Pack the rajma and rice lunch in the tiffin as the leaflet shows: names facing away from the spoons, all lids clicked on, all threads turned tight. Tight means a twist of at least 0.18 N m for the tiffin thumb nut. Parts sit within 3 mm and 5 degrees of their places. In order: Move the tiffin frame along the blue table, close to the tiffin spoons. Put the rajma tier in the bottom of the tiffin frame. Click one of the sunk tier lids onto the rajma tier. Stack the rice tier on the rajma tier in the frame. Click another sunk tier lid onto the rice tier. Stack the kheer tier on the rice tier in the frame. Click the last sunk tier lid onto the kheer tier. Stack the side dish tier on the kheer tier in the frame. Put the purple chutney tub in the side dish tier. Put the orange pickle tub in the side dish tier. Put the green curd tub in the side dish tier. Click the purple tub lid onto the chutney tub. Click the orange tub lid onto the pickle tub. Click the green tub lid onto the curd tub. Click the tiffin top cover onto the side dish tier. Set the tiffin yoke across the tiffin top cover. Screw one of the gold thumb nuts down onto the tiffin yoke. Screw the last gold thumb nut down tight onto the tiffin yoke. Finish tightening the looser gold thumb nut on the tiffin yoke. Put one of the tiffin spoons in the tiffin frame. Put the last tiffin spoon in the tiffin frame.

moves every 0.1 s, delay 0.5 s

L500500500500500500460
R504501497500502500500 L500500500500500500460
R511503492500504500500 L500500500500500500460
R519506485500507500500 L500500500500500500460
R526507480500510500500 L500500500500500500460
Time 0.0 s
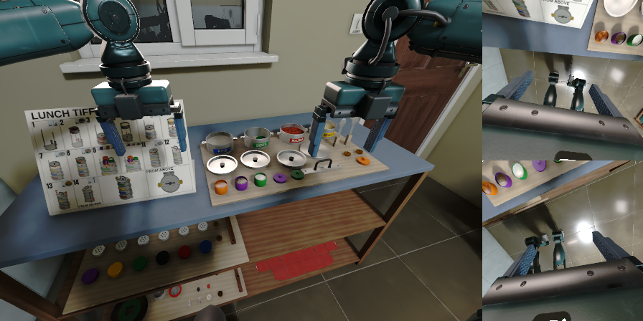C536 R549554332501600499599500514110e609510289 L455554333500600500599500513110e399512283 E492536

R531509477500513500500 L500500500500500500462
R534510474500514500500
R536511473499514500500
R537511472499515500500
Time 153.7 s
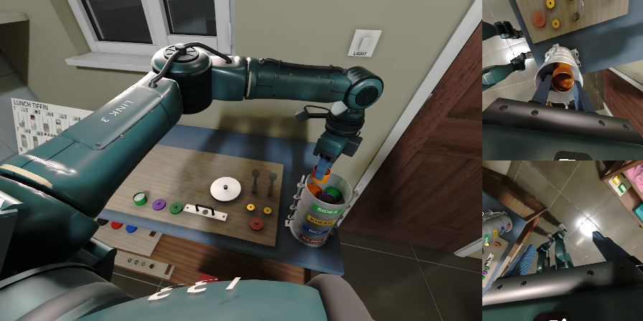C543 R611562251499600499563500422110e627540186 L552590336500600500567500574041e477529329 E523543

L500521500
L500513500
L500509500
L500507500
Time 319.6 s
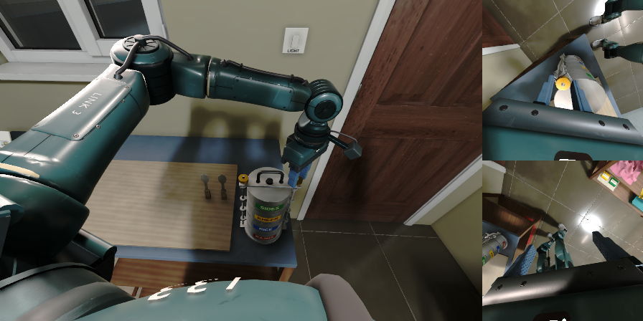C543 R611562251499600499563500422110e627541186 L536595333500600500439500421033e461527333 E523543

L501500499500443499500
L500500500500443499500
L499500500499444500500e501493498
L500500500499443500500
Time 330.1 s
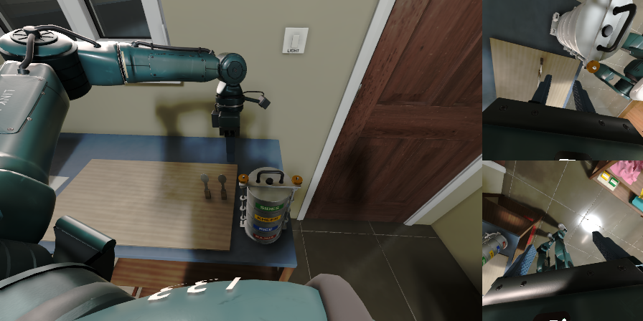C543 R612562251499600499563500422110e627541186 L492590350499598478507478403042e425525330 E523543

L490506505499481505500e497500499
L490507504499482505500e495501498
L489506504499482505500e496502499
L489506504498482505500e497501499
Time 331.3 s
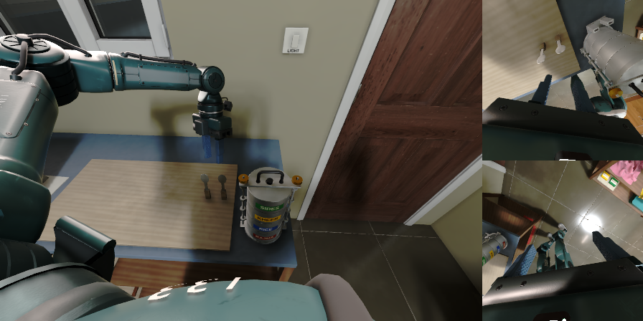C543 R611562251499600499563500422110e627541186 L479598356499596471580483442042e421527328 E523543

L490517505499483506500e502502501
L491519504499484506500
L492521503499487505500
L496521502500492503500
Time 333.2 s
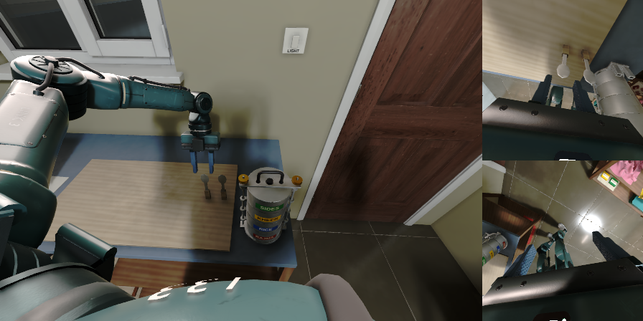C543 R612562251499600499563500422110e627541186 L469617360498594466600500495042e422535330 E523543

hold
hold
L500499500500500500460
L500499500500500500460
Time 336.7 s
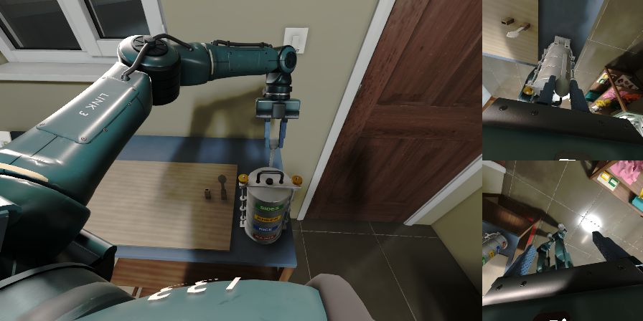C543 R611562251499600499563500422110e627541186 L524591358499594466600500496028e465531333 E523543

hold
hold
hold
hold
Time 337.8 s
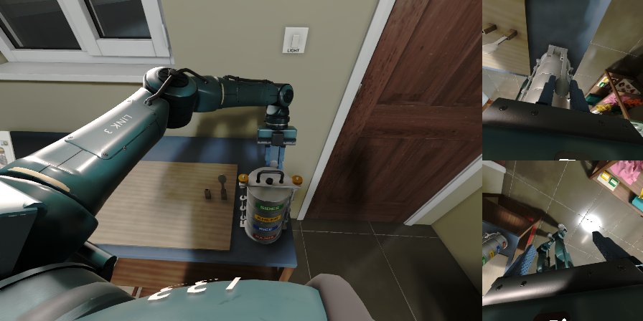C543 R612562251499600499563500422110e627540186 L525609358499594466600499496028e468539333 E523543

L499508496
L500508499
L500507500e502500499
L500506500
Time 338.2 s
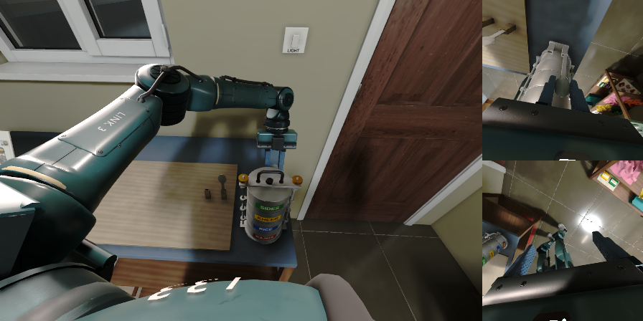C543 R612562251499600499563500422110e627540186 L525610353500594466600499497028e463537334 E523543

L500505500
hold
hold
L500500500
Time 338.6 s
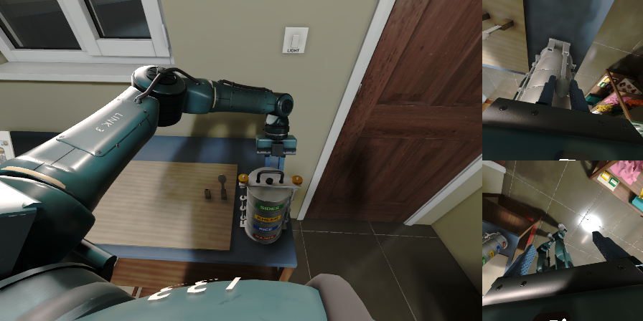C543 R612562251499600499563500422110e627540186 L525613351500594466600499497028e463539334 E523543

hold
L500501500
L500507500
L500514500
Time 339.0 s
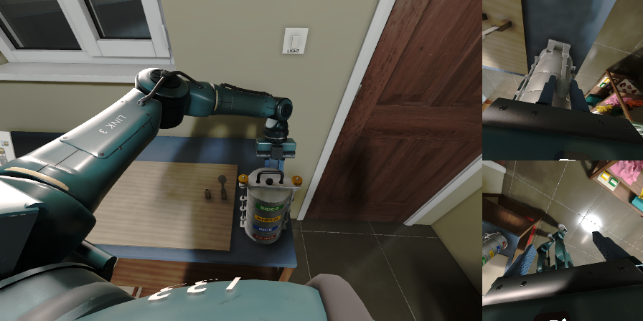C543 R611562251499600499563500422110e627541186 L525615351500594466600499497028e463539334 E523543

L500518500
L500519500
L500516500
L500512500
L500509500
L500507500
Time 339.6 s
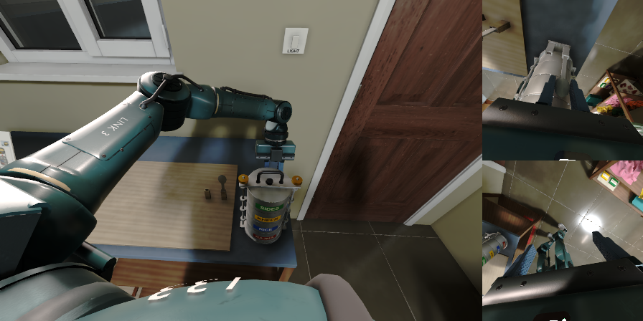C543 R612562251499600499563500422110e627541186 L525619351499594466600499497028e464543333 E523543

L500504500
hold
hold
L500502500500499500510
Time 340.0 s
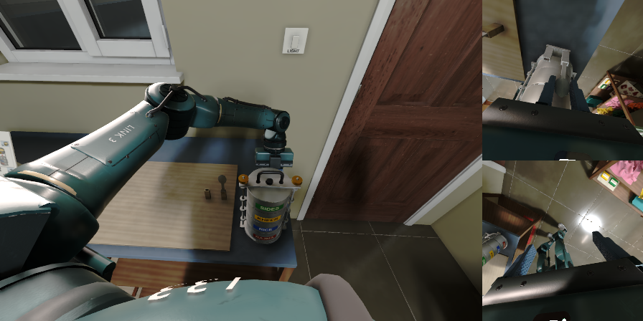C543 R612562251499600499563500422110e627541186 L525625351500594466600499497028e465546333 E523543

L500502500500499500504
hold
hold
L500494501
L500485504
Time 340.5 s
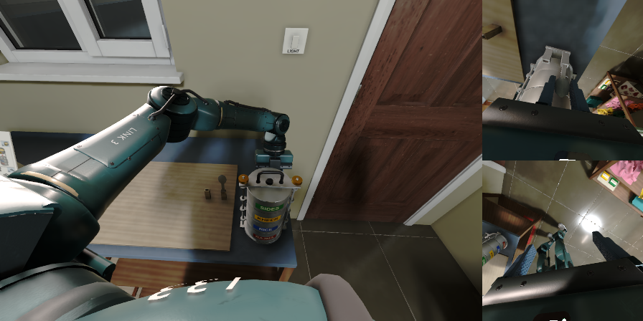C543 R612562251500600499563500422110e627541186 L525627351499594466600499497028e466547333 E523543

L501476507
L501470508e501483501
L498465511500500500510e500480501
L493460514e496479501
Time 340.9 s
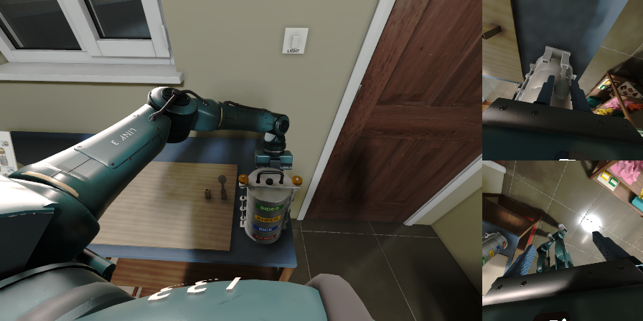C543 R611562251499600499563500422110e627541186 L525627351500594466600500498032e466547333 E523543

L481465513500501500500
L465479508
L453491504
L449497501500501501500e453491501
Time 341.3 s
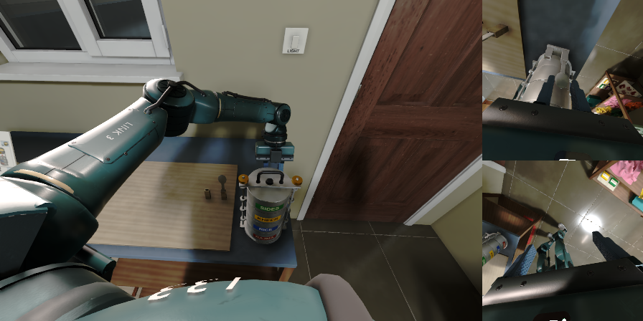C543 R611562251499600499563500422110e627541186 L525616354500594466600499498032e465540333 E523543

L449500500e455492498
L449503500499501500500e458494496
L454510500499501500500
L464519500
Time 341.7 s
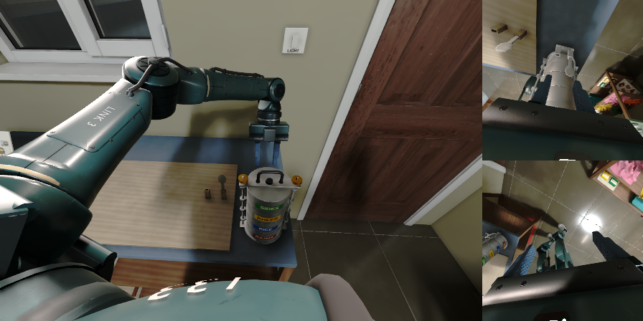C543 R611562251499600499563500422110e627541186 L514604359500594466600499497042e452533335 E523543

L477524500
L488522500
L496515500
hold
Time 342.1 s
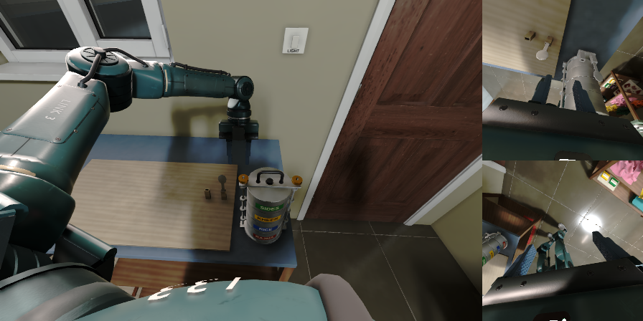C543 R611562251499600499563500422110e627541186 L493604359499594466600499496042e434531333 E523543

hold
hold
L500500500
hold
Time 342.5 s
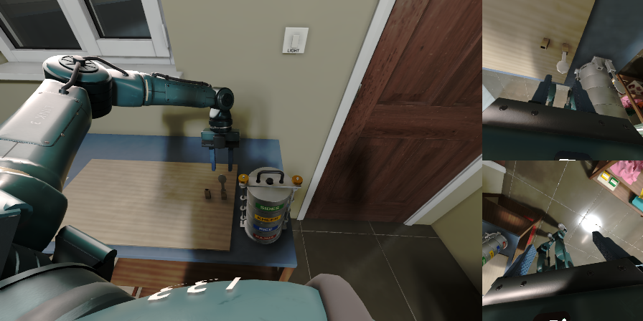C543 R612562251499600499563500422110e627540186 L484613359499594466600500495042e431535333 E523543

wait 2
L500508500
L499517501
L499520501
L500519501
L500517500
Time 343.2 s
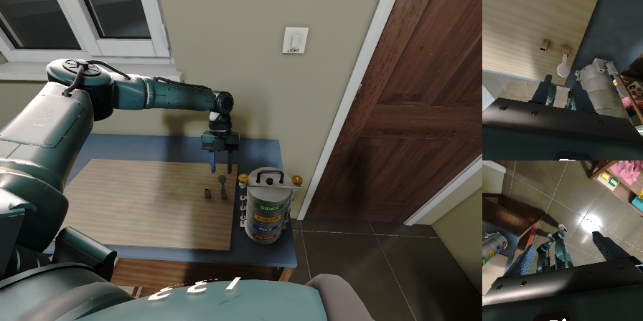C543 R612562251499600499563500422110e627540186 L484614359498594466600500495042e431535333 E523543

L500514500e503504500
L500508499
hold
L500500500
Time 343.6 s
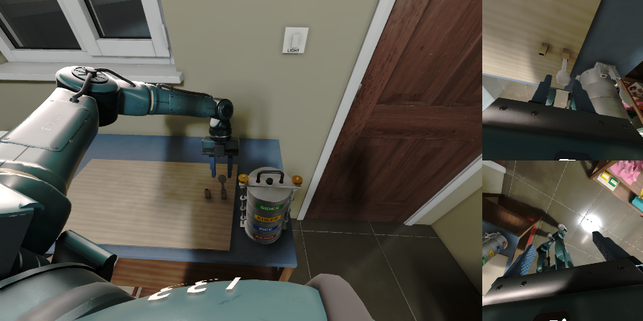C543 R612562251499600499563500422110e627540186 L484622359498594466600500495042e432540333 E523543

L500500501501500500460
L500500500500500500460
L500500500500500500464
hold
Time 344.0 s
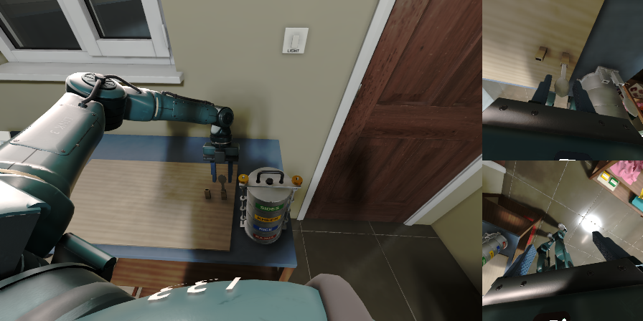C543 R612562251500600499563500422110e627541186 L484626359498594466600500495042e433541333 E523543

hold
hold
L500489500
L500477500
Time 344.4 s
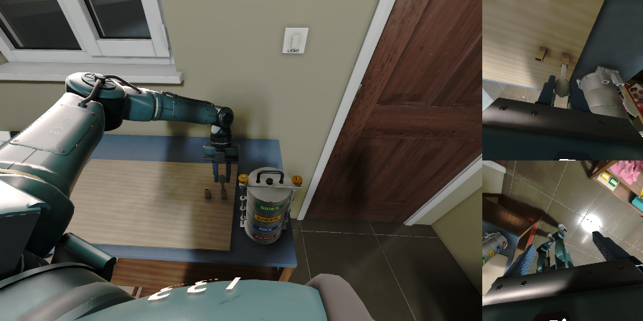C543 R611562251499600499563500422110e627541186 L484626359498594466600500495028e433541333 E523543

L502463500
L505456499e497479499
L519458499e508479500
L535466499e523485503
L547479499499499500500e537493505
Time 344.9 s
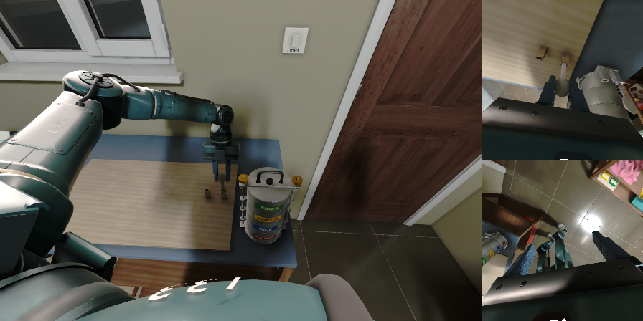C543 R611562251499600499563500422110e627541186 L484621359499594467600500495028e432539333 E523543

L552492499
L549503499500499500500
L541510499
L524516499
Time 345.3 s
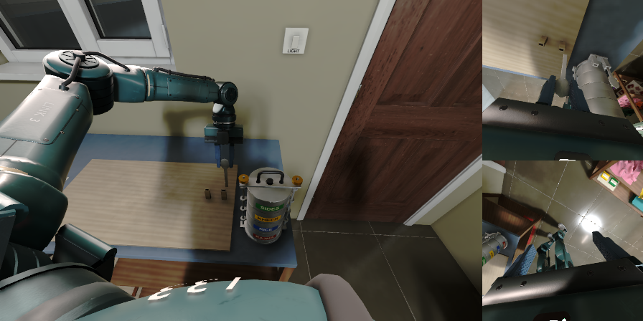C543 R612562251500600499563500422110e627541186 L492604359499594466600500495028e435531333 E523543

L510518500
L502512500
hold
hold
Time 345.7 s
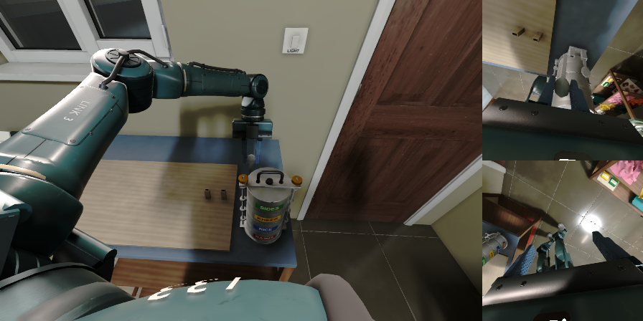C543 R611562251500600499563500422110e627541186 L510603359498594466600500496028e449532334 E523543

hold
L499500501
hold
hold
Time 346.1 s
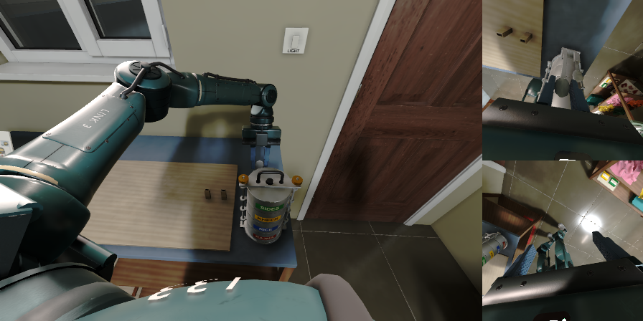C543 R612562251500600499563500422110e627541186 L514609358499594466600500496028e456537334 E523543

hold
L500501493
L500502486e492495500
L499503484500500499500e489494500
L499505487
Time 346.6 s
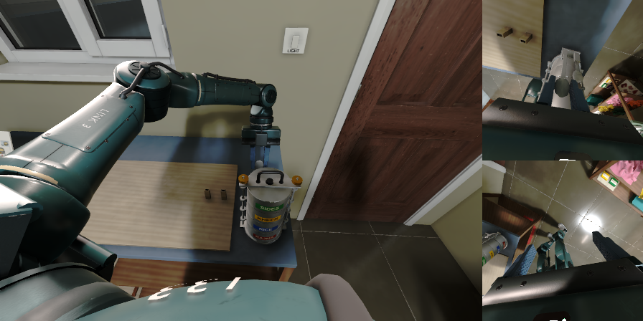C543 R612562251499600499563500422110e627541186 L514609359499594466600500496028e456537335 E523543

L499507492
L500509496
L500508499
L501507500
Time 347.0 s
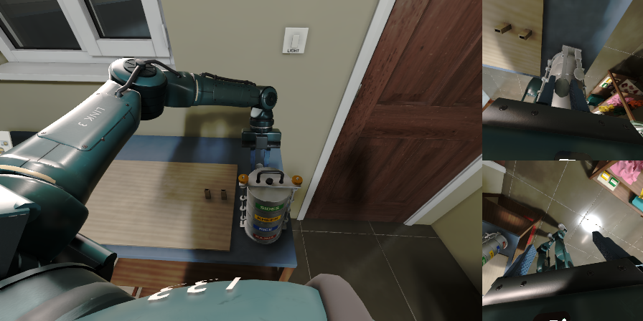C543 R611562251499600499563500422110e627540186 L514610354499594466600499496028e453535335 E523543

L501506500
L500505500
hold
L500501500
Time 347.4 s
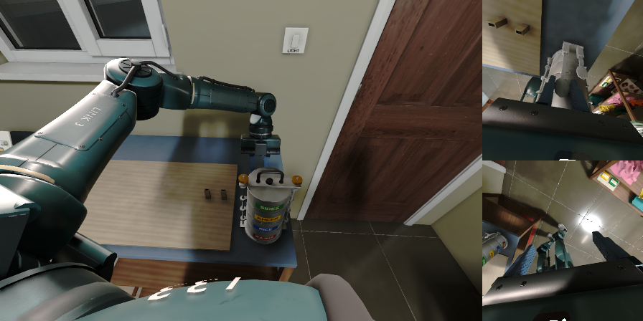C543 R612562251499600499563500422110e627541186 L513613352500594466600499497028e452536335 E523543

hold
hold
L500507500
L500514500
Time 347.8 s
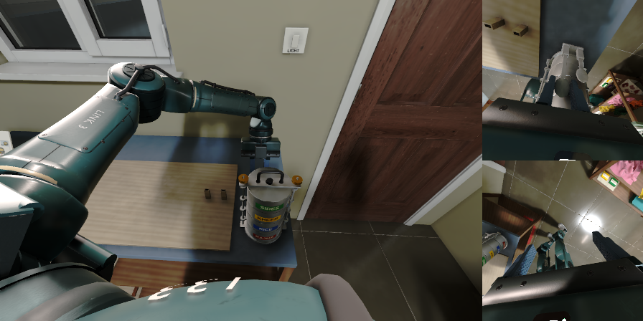C543 R611562251499600499563500422110e627541186 L514615352500594466600499497028e453538335 E523543

L500519500
L500518501
L500516500
L500513500
L500509500
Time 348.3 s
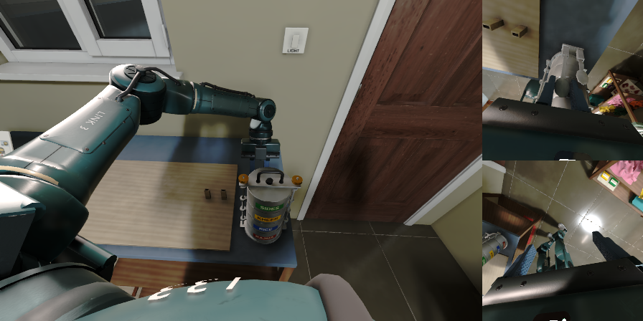C543 R612562251499600499563500422110e627541186 L514618352500594466600499496028e453539335 E523543

L500507500e502500499
hold
hold
hold
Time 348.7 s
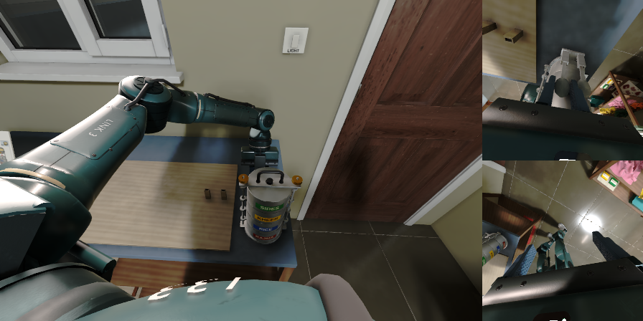C543 R612562251499600499563500422110e627541186 L514625352500594466600499497028e455544335 E523543

hold
L500502500500500500510
L500502500500500500504
hold
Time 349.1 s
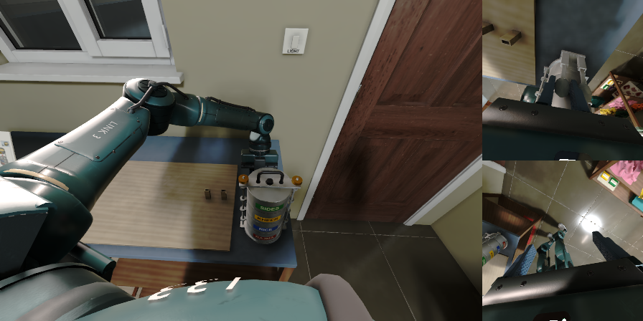C543 R612562251500600499563500422110e627541186 L514627352500594466600499496028e455544335 E523543

hold
L500494502
L500485504
L500476507
L500471508
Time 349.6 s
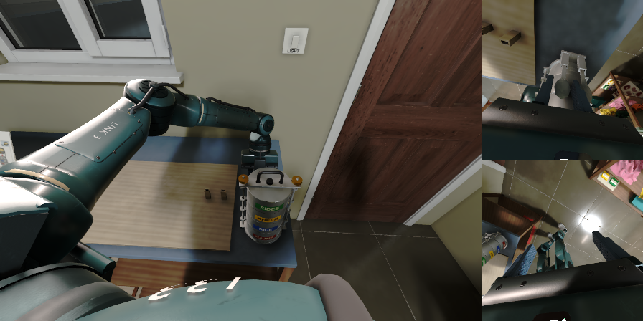C543 R611562251499600499563500422110e627541186 L514627352500594466600499496032e456544334 E523543

L499464510501499500540
L497458512501500500540e495477499
L490456508503500500540e486473499
L479459500505500500540e470469497
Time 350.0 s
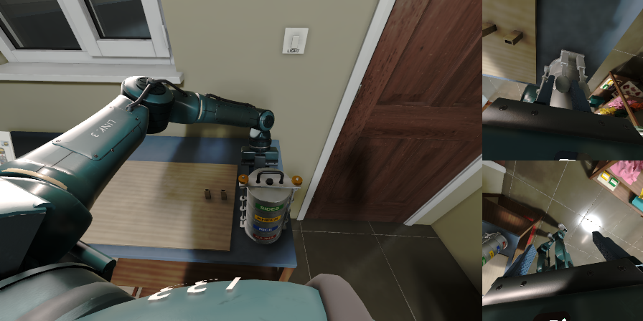C543 R612562251499600499563500422110e627541186 L514622353500594466600499496032e455542335 E523543

L470462492508500500540
L466466488509500500540
L466467485509500500540
L465467485508500500533
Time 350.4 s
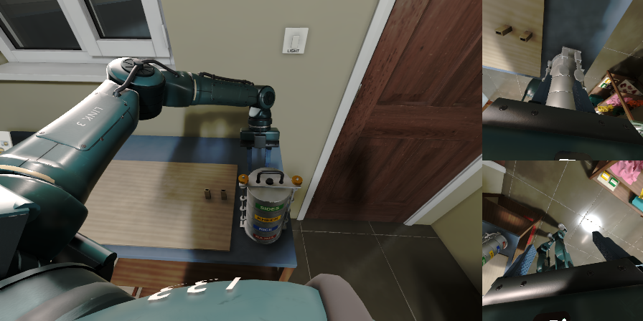C543 R611562251499600499563500422110e627541186 L512605358500595468600499497050e451532334 E523543

L465467486508500500500
L465467486509500501500e459483478
L466468482509500501500e461486476
L469471476508500500500e462493476
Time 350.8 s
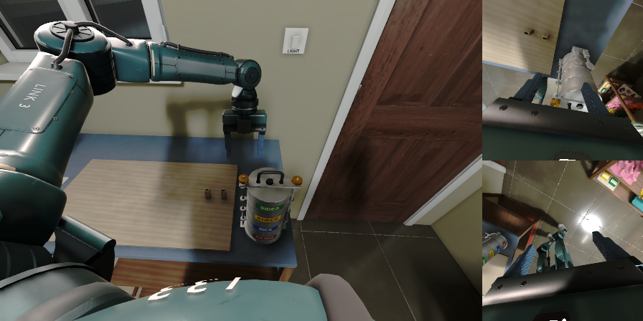C543 R612562251499600499563500422110e627541186 L498590353500598481600499497086e432521331 E523543

L475478470506500500500e467497478
L484486466503500501500
L491493468501500501500
L497497475
